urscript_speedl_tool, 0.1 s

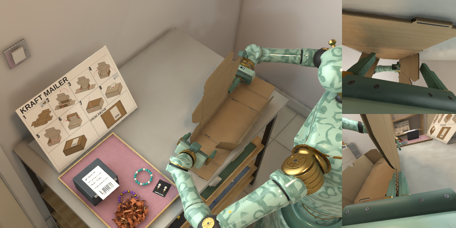R 243 1409 1151, -57 17 -80, -81 1 58, 3. L 117 1429 893, 43 50 75, -81 -16 56, 109. Base. Camera 1463, 0 81 59, 100 0 0

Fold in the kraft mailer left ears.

speedl(in_tool([0.000, 0.000, 0.000, 0.00, 0.00, 0.00]), a=5) # right
rq_move(255) # right
speedl(in_tool([0.035, -0.007, 0.019, 0.00, 0.00, 0.00]), a=5) # left
rq_move(2) # left
set_base([0.000, 0.000, 0.00])
